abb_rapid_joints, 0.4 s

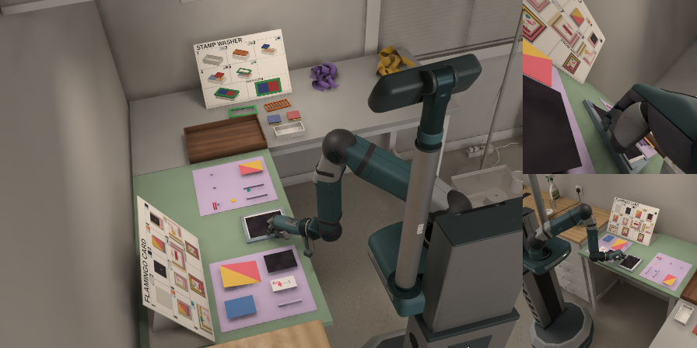R joints -51 60 122 -77 0, 395 443 17, 39 48 -79, 49 61 62, 0, tips 21 44 81, 17 50 125, 6 44 75. Torso joints 670. Base. Camera -778 618 1360, 74 -11 -67, -22 -97 -9
MoveAbsJ [-51.3,60.0,121.9,-76.9,0.2], vmax, fine, tool0;
g_MoveTo 0.0;
Set_thumb [21.1,43.9,80.6];
Set_index [16.8,50.4,125.1];
Set_middle [6.2,43.7,74.5];
Set_torso [669.9];
Set_base [0.0,0.0,0.0];

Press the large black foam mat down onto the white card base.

MoveAbsJ [-50.9,60.5,120.9,-76.1,0.1], vmax, fine, tool0;
g_MoveTo 0.1;
Set_thumb [21.0,43.8,80.5];
Set_index [16.8,48.5,124.2];
Set_middle [6.1,43.5,74.2];
